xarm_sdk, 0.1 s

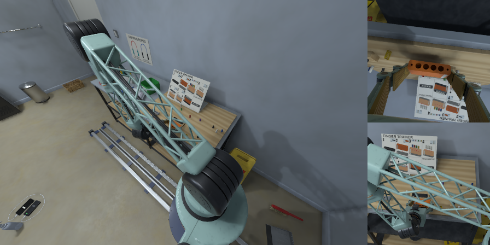R 491 -332 69, -3 -83 -56, 100 -3 0, 113. Base. Camera 27 148 860, 40 -52 -75, -80 -60 0
arm.set_servo_cartesian([490.8, -331.6, 69.2, 179.9, 55.7, 87.9])
arm.set_gripper_position(544)
base.move(0.0, 0.0, 0.0)

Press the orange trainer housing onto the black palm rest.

arm.set_servo_cartesian([491.8, -334.6, 104.2, 178.3, 53.0, 85.1])
arm.set_gripper_position(482)
